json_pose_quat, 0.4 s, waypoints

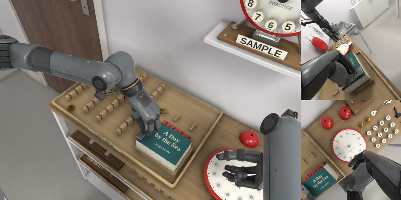R 534 -314 168, -28 81 -52, 16 -50 -85, 45, tips 17 16 123, 26 78 125, 6 78 124, -13 40 66. L 501 -58 110, 0 -2 -100, -9 100 -2, 5, tips 16 -36 123, 24 -57 123, 6 -59 125, -14 -42 57. Base. Camera 193 -340 727, 50 43 -75, 67 -74 2
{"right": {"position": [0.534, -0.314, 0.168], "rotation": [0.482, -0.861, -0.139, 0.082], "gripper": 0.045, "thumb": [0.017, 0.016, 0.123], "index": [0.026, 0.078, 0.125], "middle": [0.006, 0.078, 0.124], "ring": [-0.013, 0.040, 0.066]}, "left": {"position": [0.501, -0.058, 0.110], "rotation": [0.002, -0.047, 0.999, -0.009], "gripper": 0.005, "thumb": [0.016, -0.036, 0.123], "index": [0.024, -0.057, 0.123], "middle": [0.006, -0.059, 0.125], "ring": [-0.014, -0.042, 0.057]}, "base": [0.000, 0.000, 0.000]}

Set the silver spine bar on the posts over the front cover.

{"right": {"rotation": [0.482, -0.861, -0.140, 0.082], "ring": [-0.013, 0.040, 0.067]}, "left": {"position": [0.500, -0.058, 0.105], "rotation": [0.024, -0.051, 0.998, -0.021], "gripper": 0.000, "thumb": [0.018, -0.050, 0.118], "index": [0.024, -0.052, 0.122], "middle": [0.006, -0.051, 0.121], "ring": [-0.013, -0.043, 0.058]}}
